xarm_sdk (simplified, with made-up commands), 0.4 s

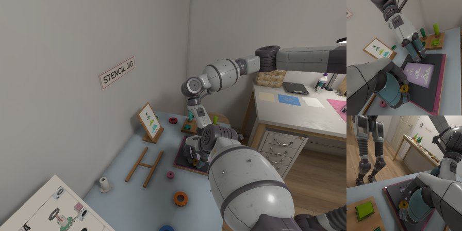R 653 -254 49, -2 -1 -100, -44 90 0, 19, tips 20 37 152, 34 76 155, 8 76 153. L 675 -101 48, 0 2 -100, -63 77 1, 18, tips 22 -39 153, 34 -78 154, 8 -76 154. Base. Camera 694 402 625, 13 -81 -57, -99 -16 1
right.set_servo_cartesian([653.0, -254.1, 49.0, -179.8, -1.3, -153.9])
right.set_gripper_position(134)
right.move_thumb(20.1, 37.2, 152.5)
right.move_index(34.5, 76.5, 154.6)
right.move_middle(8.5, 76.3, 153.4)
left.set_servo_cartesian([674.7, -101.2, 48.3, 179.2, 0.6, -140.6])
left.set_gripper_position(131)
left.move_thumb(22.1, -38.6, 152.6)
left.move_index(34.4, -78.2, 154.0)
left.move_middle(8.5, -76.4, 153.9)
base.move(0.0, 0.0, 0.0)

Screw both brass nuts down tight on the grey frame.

right.set_servo_cartesian([652.4, -254.4, 49.7, -179.8, -0.5, -183.5])
right.set_gripper_position(23)
right.move_thumb(25.6, 71.6, 138.7)
right.move_index(30.5, 58.1, 147.7)
right.move_middle(7.8, 60.9, 146.3)
left.set_servo_cartesian([674.5, -101.6, 49.4, 179.8, -0.4, -169.7])
left.set_gripper_position(24)
left.move_thumb(24.9, -71.8, 139.2)
left.move_index(31.6, -61.1, 147.7)
left.move_middle(7.8, -59.0, 146.2)
base.move(0.0, -0.1, 0.0)
